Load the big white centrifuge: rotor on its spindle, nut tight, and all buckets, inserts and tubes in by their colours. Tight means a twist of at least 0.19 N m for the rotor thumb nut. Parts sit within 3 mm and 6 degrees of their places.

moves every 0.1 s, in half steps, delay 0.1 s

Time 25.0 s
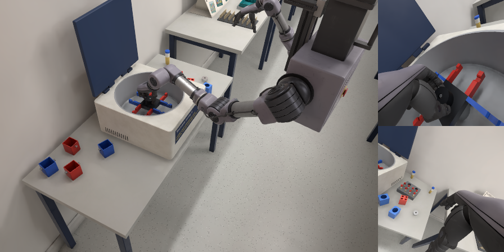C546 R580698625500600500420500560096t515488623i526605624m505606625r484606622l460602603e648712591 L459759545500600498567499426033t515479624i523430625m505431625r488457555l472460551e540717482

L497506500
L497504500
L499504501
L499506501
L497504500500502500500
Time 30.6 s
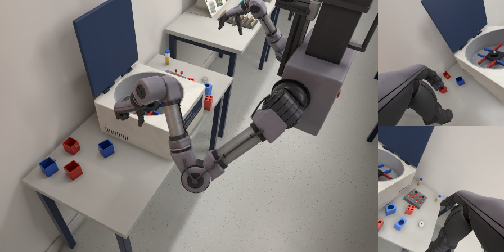C546 R549697611500600500413500549096t515488623i526605624m505606625r484606622l460602603e621712584 L452698436500600500588500452055t515488624i524418625m505418625r489460566l473463559e512712388

B513548568
B513549569
B513546565
B512541558
B510534548
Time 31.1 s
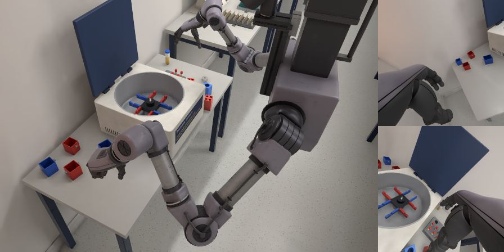C546 R501698574500600500404500527096t515488623i526605624m505606625r484606622l460602603e581712568 L446698382500600500596500473055t515488624i524418625m505418625r489460566l473463559e515712353

B507524534
B503512518
hold
hold
hold
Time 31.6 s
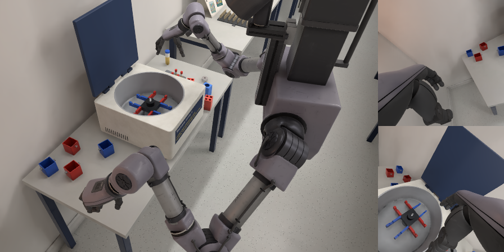C546 R485698558500600500402500519096t515488623i526605624m505606625r484606622l460602603e561712555 L447698361500600500598500481055t515488624i524418625m505418625r489460566l473463559e520712334

hold
hold
hold
hold
E494507
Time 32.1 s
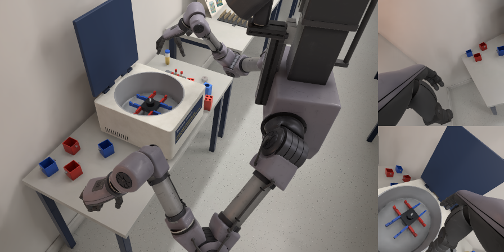C546 R485698558500600500402500519096t515488623i526605624m505606625r484606622l460602603e562712556 L447698362500600500598500481055t515488624i524418625m505418625r489460566l473463559e519712335

E479525
E464542
E462544
hold
hold
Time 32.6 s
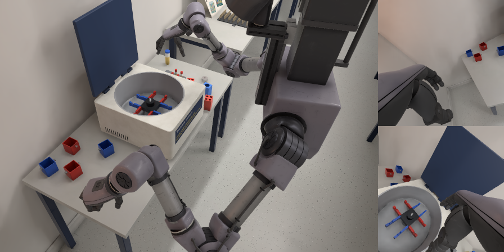C546 R485698558500600500402500519096t515488623i526605624m505606625r484606622l460602603e562712556 L447698361500600500598500481055t515488624i524418625m505418625r489460566l473463559e519712335

hold
hold
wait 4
Rr500495501
Rr502472499l503485506
Rr505440477l510454501
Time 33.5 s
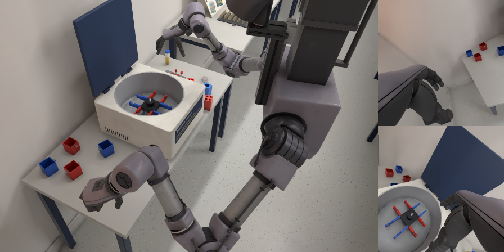C546 R485698558500600500402500519096t515488623i526605624m505606625r484603622l460602603e562712556 L447698361500600500598500481055t515488624i524418625m505418625r489460566l473463559e519712335

Rr504441451l513437477
Rr502465451l509453453
Rr500491467
hold
Rr500500494l500500494
